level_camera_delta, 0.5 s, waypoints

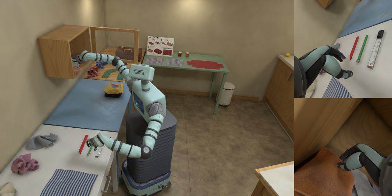R -675 800 1733, -48 88 -6, -87 -47 14, 4, tips 12 32 105, 18 52 106, 3 47 105. L -329 1085 1039, -10 99 9, 76 14 -63, 42, tips 12 -12 104, 18 -67 105, 4 -67 105. Base. Camera 1227, 3 54 84, 100 -5 0

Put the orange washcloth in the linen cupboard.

R466504502499495501496t500506498i500499500m501494497 L500500500500500500501t500500500i500499500m500500500 B500500500
